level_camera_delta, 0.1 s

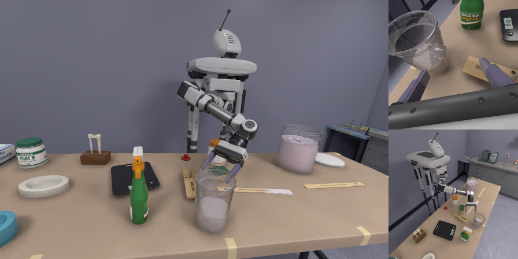R 94 312 562, -60 58 -55, -69 -2 73, 98. Base. Camera 421, 2 28 96, 100 -6 0

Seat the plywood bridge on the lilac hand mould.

R475503539511488489496 B500500500
